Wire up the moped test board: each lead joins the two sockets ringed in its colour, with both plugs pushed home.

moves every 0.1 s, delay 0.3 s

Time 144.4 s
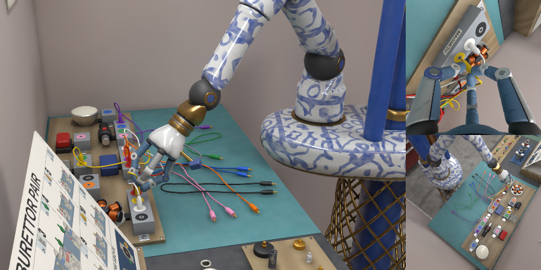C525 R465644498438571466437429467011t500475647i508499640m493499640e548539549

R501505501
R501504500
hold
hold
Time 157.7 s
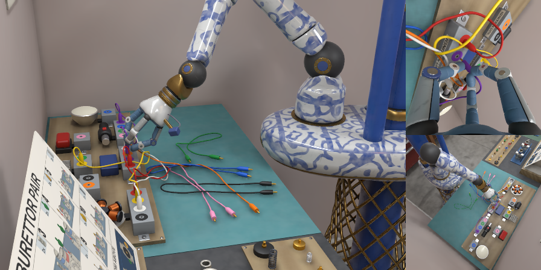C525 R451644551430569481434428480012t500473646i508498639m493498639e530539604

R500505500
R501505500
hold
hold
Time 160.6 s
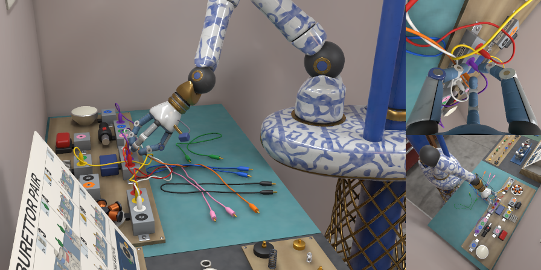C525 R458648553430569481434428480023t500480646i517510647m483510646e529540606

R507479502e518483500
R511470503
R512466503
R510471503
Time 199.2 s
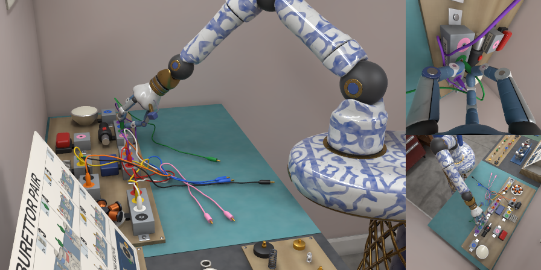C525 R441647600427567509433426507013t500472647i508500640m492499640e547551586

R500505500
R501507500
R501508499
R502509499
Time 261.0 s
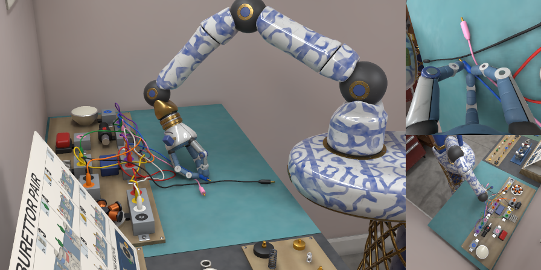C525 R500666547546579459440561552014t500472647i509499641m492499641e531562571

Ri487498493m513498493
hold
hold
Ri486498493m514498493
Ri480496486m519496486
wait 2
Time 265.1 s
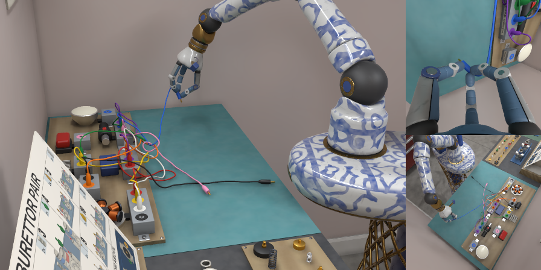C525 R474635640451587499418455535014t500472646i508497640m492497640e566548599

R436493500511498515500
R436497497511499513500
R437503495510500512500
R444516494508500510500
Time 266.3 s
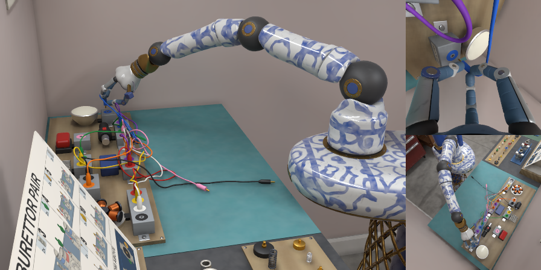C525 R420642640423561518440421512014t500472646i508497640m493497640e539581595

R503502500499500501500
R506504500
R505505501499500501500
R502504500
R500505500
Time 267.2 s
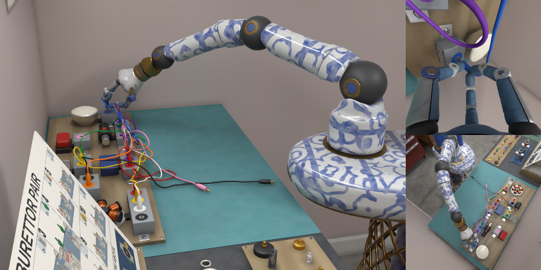C525 R422645640422560517441420513014t500472646i508497640m493497640e541581597

hold
hold
hold
R500504500t500499501
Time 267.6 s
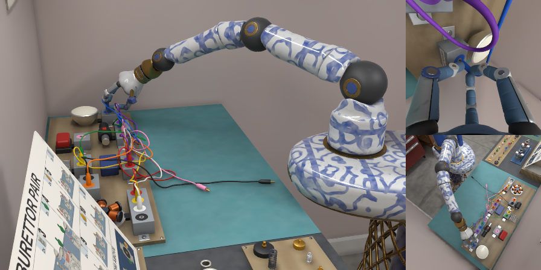C525 R422646640422560517442420513014t500472646i508497640m492497640e541582598

R501507499
R501509499
R501509500
R501510500
R501512499i481495487m519495487
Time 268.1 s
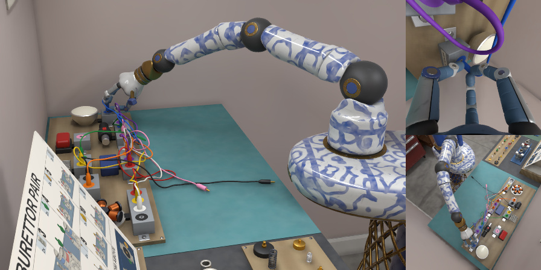C525 R423647640422560517442420513014t500472647i508498640m492498640e541582598

R501513499m519494487
R501512499
R501512499t500496501
Rt500494501
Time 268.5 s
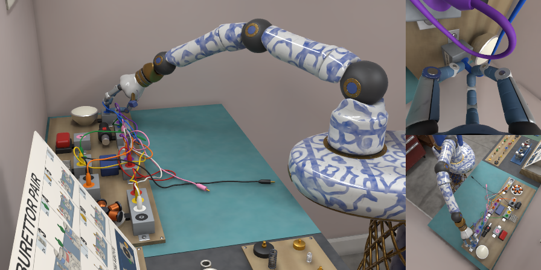C525 R423649640421559517442420513012t500474646i509500641m493500641e541583598

Rt500492501
Rt500490501
R500510499t500501502i501504503m499504503
R499507499t500501502i507508506m492508506
R498502500t500501502
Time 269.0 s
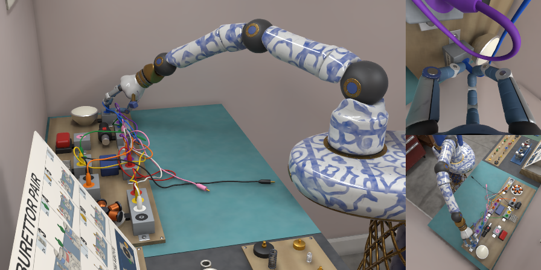C525 R423649640421559517442419513012t500474645i509501641m493501641e541583599

R497497500i504503503m496503503
R500494499t500502501i505504501m495503501
R504495498i505504501
R508498498i506505501
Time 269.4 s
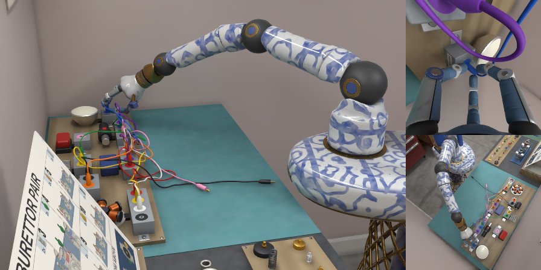C525 R423650640422560517441420514020t500478646i514507646m486508646e541583598

R512498497i506505502
R513497497
R509498498i501501501
Ri498499500
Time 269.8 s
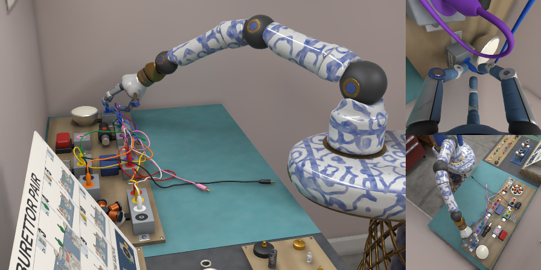C525 R426648639422560517441420513025t500480647i518511647m483510647e544578600

Ri498498499
hold
R501499499
R505491497
R511480493
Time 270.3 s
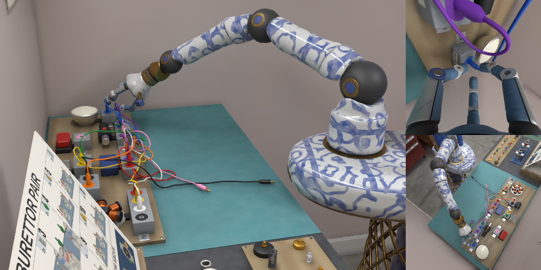C525 R428648639422560517441420513025t500480647i518511647m482510647e546576601

R519472483497500497500
R526470472494500493500
R530473463491500488500
R532479456488501484500
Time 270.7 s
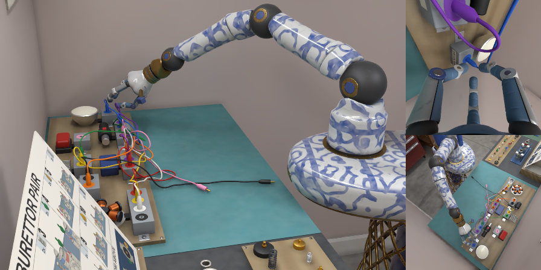C525 R432642637422560517441420514024t500480647i518510646m482510647e550566600

R532486452486502481500
R531491450485502479500
R530496449484502477500
R529499449484503475500
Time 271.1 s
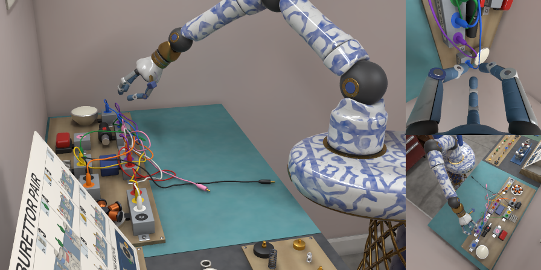C525 R445632620434575508429435525024t500480647i518510646m482510647e554547588

R529502448485503474500
R528504448486503473500
R527507448486504472500
R526510448487504471500
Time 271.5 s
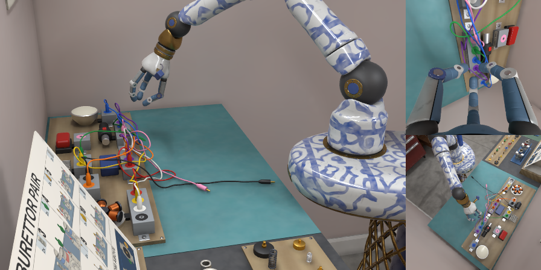C525 R458631598461592492414467539024t500480647i518510646m482510647e552541577

R526512449488504471500
R527514449490504472500
R526517449491503473500e478522492
R526519449492503474500
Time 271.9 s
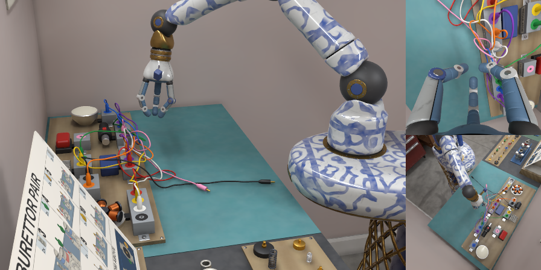C525 R471635576498597475412510547024t500480647i518510646m482510647e544545571

R526522451493503475500
R525525452495502477500
R523529458496501481500
R520530465497501486500
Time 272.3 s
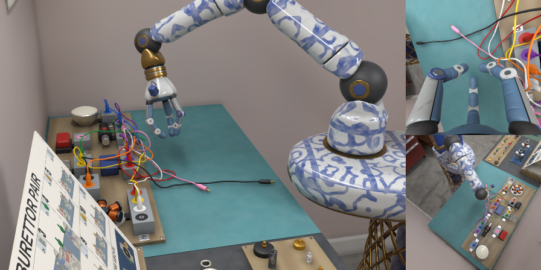C525 R483642555532587463426547548024t500480647i518510646m482510647e535553566

R515525477498501492500
R509519487
R504510495
hold
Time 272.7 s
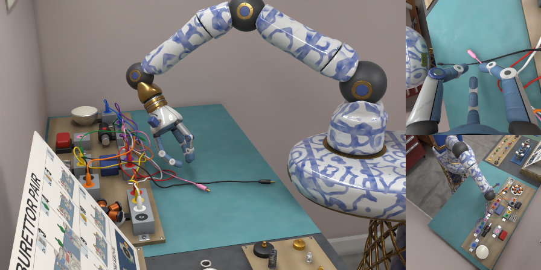C525 R493654538551575458441566547024t500480647i518510646m482510647e528562562

hold
hold
R507501493502500503500
R514503487505499505500
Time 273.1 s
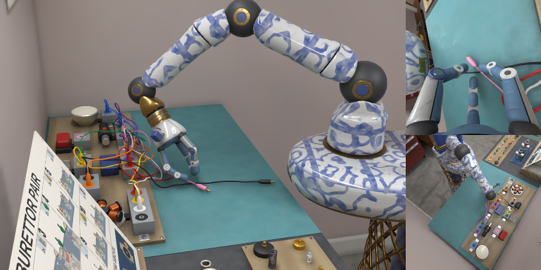C525 R495658536552574458442567547024t500480647i518510646m482510647e528563562

R515507487504499504500
R510511492
R505511496
R501507499
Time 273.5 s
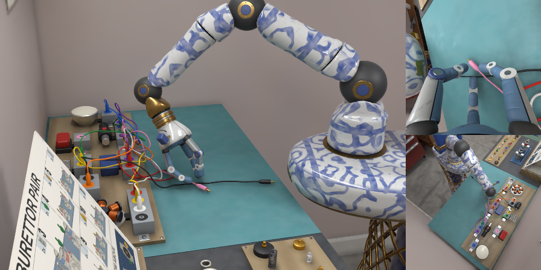C525 R499659532549579462438562549024t500480647i518510646m482510647e530557559

R498504502
R496503503
R497506503
R499509501
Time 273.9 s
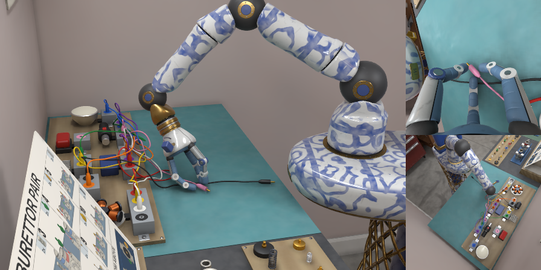C525 R500663531549579462438562549024t500480647i518510646m482510647e529559559

R500508500i499502501
hold
Ri500506502
Ri501507503m499506503
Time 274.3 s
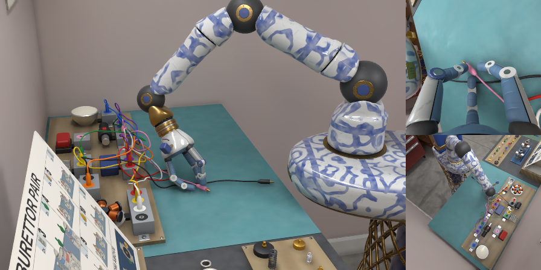C525 R499664532548579462438562549021t500480647i517505645m483505645e528561559

Rt500491500i488498500m512499501
Ri481494491m518495493
Ri484496491m515497493
Ri492500495m507502497
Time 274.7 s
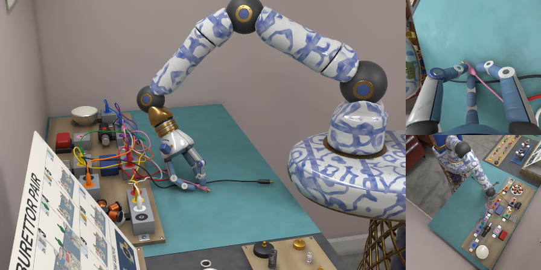C525 R499665532548579462438562549019t500478647i515503645m485503645e528561559

hold
Ri492500497
Ri491498497m506503499
Ri491498496
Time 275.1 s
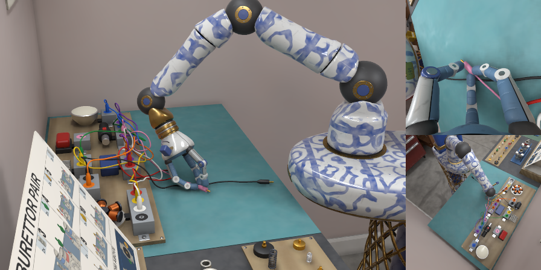C525 R499666532549579462438562549015t500472647i508501642m490500643e528561559

Rm505503499
Ri491497496
hold
hold
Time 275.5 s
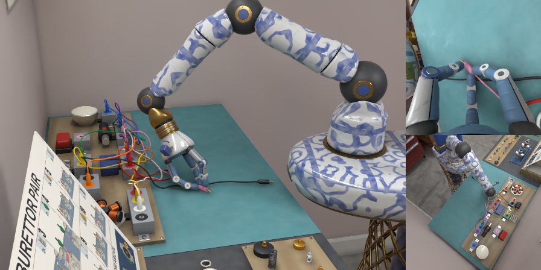C525 R499665532549579462438562549015t500472647i508501643m490501644e528561559

Ri484495489m518495488
Rm519495488
hold
Ri485498490m517498490
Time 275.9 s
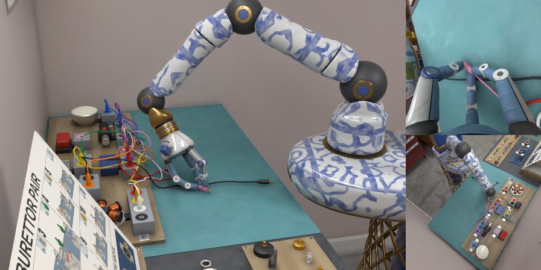C525 R499665532549579462438562549015t500472647i507500643m490500643e528561559

Ri485499491
hold
Rm516499491
hold
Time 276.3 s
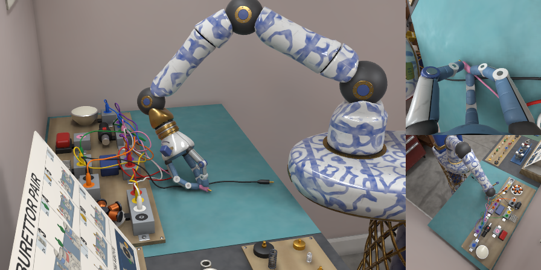C525 R499666532549579462438562549014t500472647i507498642m491498642e528561559

hold
R508493507
R518486515500500501500
R527481528500499504500
R531480540500499507500
R530481550500498511500
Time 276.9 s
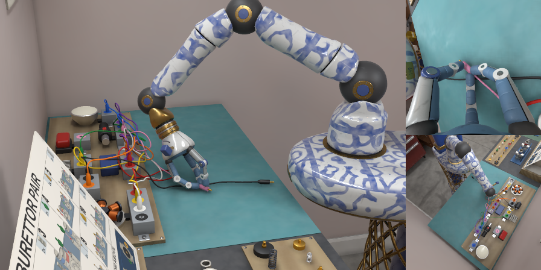C525 R501664534548579462438562549014t500472647i507498642m491498642e531557561

R524483556500497515500
R513484560501497517500
R502483561502497518500
R489480558503496519500
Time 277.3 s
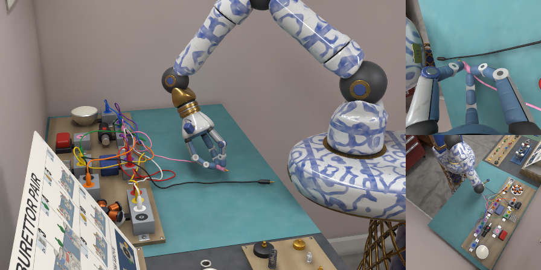C525 R513656551538585462429553548014t500472647i507498642m491498642e546542570

R478477553504496521500e526490515
R467475544505495522500
R459473535505495522500
R450472524506495522500
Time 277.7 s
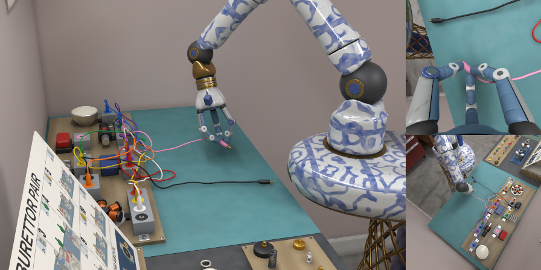C525 R511648577515593466415530545014t500472647i507498642m491498642e559535577

R446472515507495523500
R444474506508495523500
R442476499508496523500
R440480494509496522500
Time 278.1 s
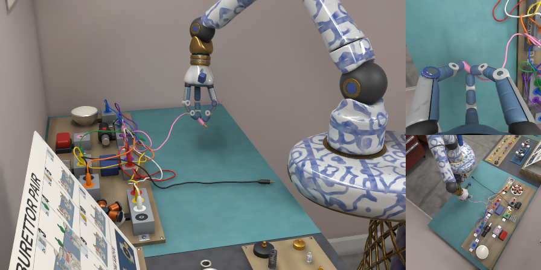C525 R492637590486595473408498539014t500472647i507498642m491498642e563534579

R439483491510496522500
R438487489510497521500
R437491490511497520500
R436497493511497519500
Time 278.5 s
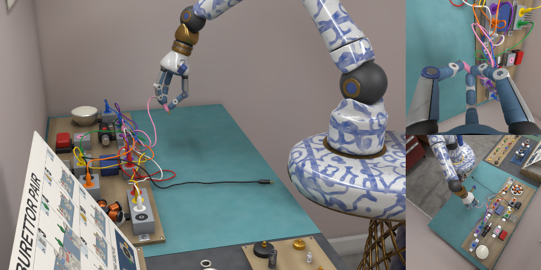C525 R466627591458589483412464530014t500472647i507498642m491498642e560535577

R436503496510498518500
R437512500510499517500
R440520503510499515500
R450531502508499512500
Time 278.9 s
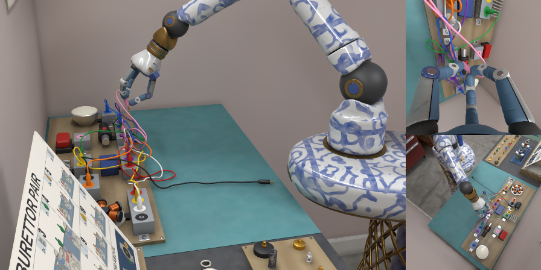C525 R439623588436576493424438518014t500472647i507498642m491498642e549543577

R463539500506500509500
R478536498503500506500
R489526497
R497514497
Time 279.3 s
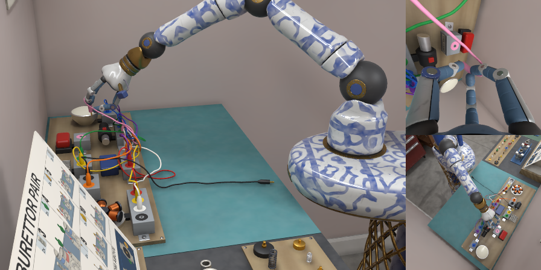C525 R416633590423564501437423507014t500472647i507498642m491498642e536560577

hold
hold
hold
R500503499500510500500
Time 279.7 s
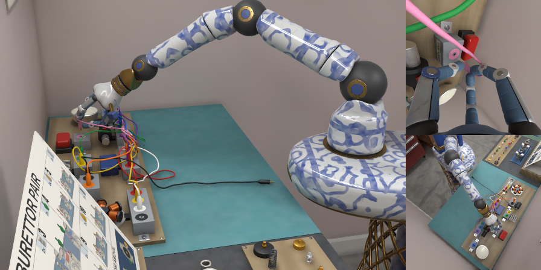C525 R411642589421561502439421506014t500472647i507498642m491498642e533566578

R500505499500520499500
R499503498500525499500
R499500500501524500500
R498497500501515501500
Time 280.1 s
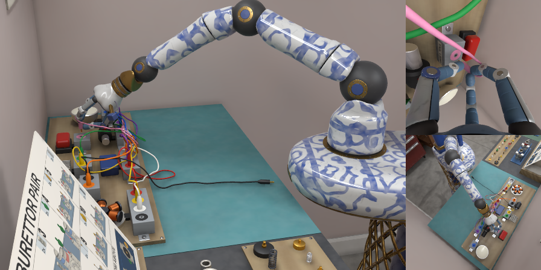C525 R412643589421561509440421512014t500472647i507498642m491498642e529564568

R498496500501506501500
hold
hold
hold
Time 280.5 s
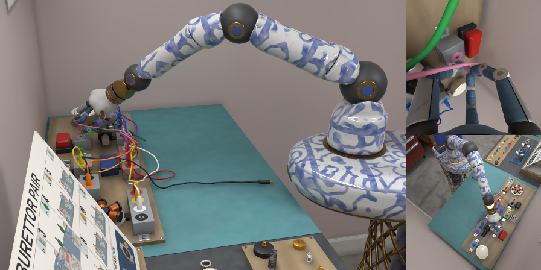C525 R411643589426561528445421526014t500472647i507498642m491498642e524565548

hold
R501502497500501503500
R502504495500501505500
R501504496
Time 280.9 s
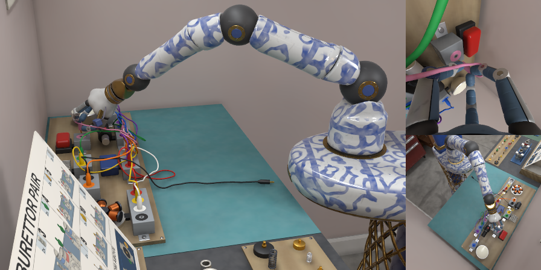C525 R411643589426561529445421526014t500472647i507498642m491498642e524565547

R500503499
R500504500
R500505500
R501505500
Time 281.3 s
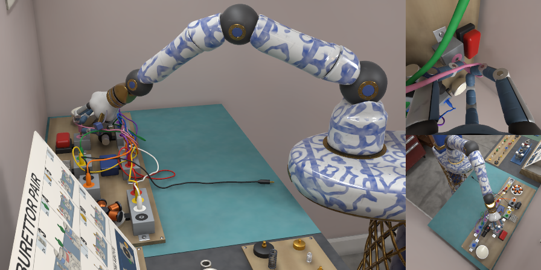C525 R411644588424557530449418527014t500472647i507498642m491498642e524565547

R501505500
hold
hold
hold
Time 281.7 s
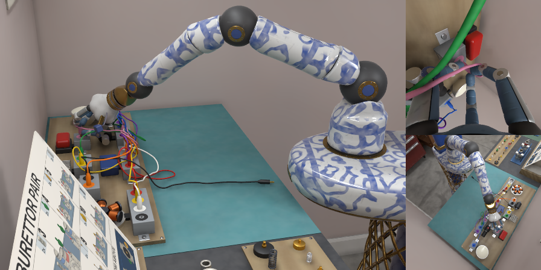C525 R412646588424557530449418527014t500472647i508498642m491499642e524566547

R500505500
R501507500
R501508500
R501509500
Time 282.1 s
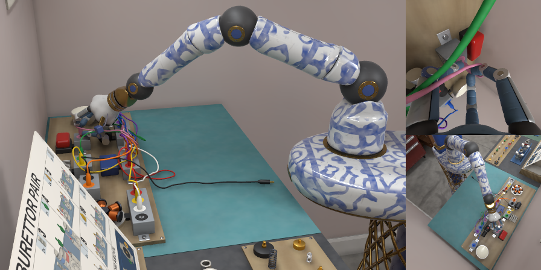C525 R412646588423557530449418527014t500472647i508499642m491499642e524566548

R501511500
R501512500
R501513500
R501514500499499499500t500497501i484494490
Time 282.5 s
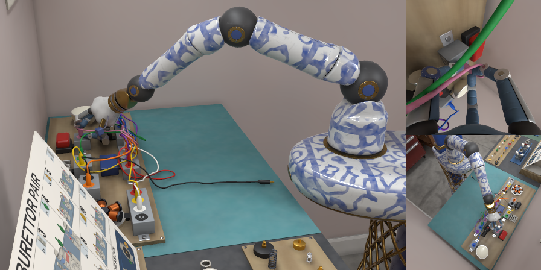C525 R412648588423557530450418527014t500472646i508501642m491502643e524566548

R500512500t500492502
Rt500488503
Rt500483504
Rt500479505
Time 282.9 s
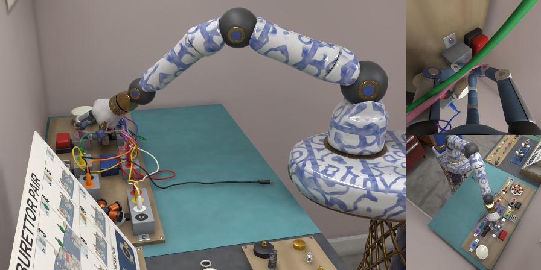C525 R413649587422556529450417527011t500477645i508503643m491503643e524567549

R500511500t500498502i506505504m495505504
R499507500t500501502
R498503501
R498497501t500500503i503502502
R500495500i507504501m496503500
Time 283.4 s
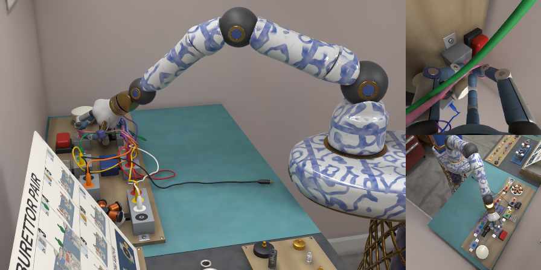C525 R413650587423557529450418527013t500479644i510505644m490506645e524567549

R504495499t500500501i507505501m496502500
R508497497i508505501
R511498495i507504502
R512499494
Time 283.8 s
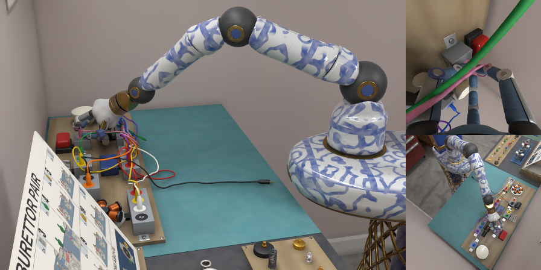C525 R413649587423557529449418527019t500480647i514507646m485509647e524565549

R508499496i504502501
hold
hold
Ri500499500
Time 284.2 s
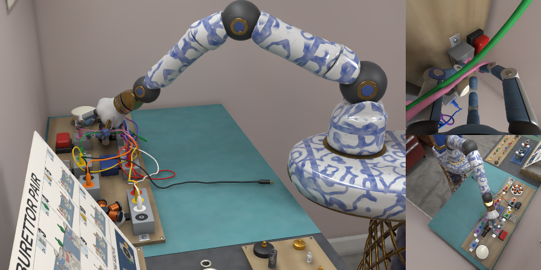C525 R417648586423557529449418527026t500480647i519512647m483510647e526561549

R501498500
R503488501i499498500
R507475502
R518463502500500498500i499498500
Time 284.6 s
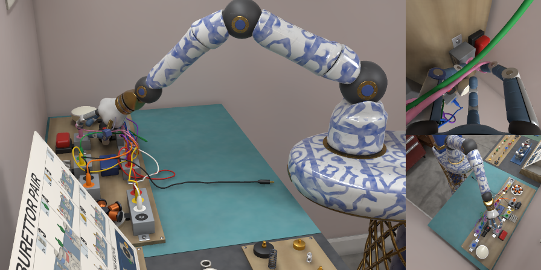C525 R417648585423557529449418527026t500480647i519512647m483510647e526561549

R529457499500500494500i498499500
R542461492500500487500
R551471485501500481500
R556482480500500476500
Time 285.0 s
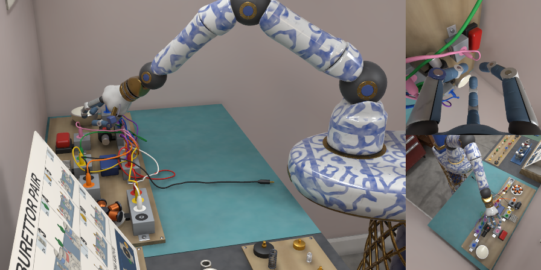C525 R425634586425560529446420527025t500480647i519510647m483510647e534548547

R558490478499499473500
R558497476499499470500
R557502475498498469500
R556506474497498467500
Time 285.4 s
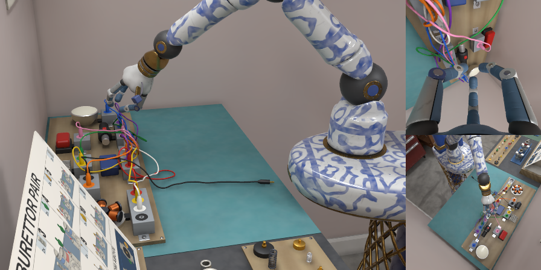C525 R448626578446580528424440525024t500480647i517510647m483510647e546535533

R555508474496497466500
R554510472494496466500
R554512471493496466500
R554515472492497467500
